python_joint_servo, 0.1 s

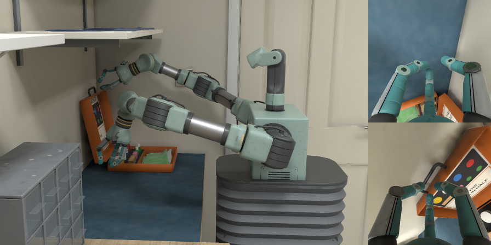R joints 112 52 -89 52 -105 57 -16, 747 -511 369, 90 2 -44, -44 -1 -90, 22, tips 0 -19 146, 17 10 147, -17 10 147. L joints 106 0 -101 69 -117 93 71, 615 -61 138, 34 0 -94, 82 49 29, 23, tips 0 35 147, 10 -6 146, -10 -6 147. Torso joints 313. Base. Camera 220 1560 643, 7 -98 -21, -100 -7 0
right.servo_j([1.950, 0.899, -1.547, 0.909, -1.839, 0.996, -0.277])
right.gripper.move(0.022)
right.move_thumb(0.000, -0.019, 0.146)
right.move_index(0.017, 0.010, 0.147)
right.move_middle(-0.017, 0.010, 0.147)
left.servo_j([1.854, -0.004, -1.768, 1.196, -2.045, 1.624, 1.237])
left.gripper.move(0.023)
left.move_thumb(0.000, 0.035, 0.147)
left.move_index(0.010, -0.006, 0.146)
left.move_middle(-0.010, -0.006, 0.147)
torso.move(0.313)
base.move(0.000, 0.000, 0.000)

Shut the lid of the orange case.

right.servo_j([1.928, 0.782, -1.532, 0.683, -1.775, 1.026, -0.431])
right.gripper.move(0.023)
right.move_thumb(0.000, -0.020, 0.146)
left.servo_j([1.855, -0.004, -1.768, 1.197, -2.045, 1.624, 1.238])
left.move_index(0.010, -0.006, 0.147)
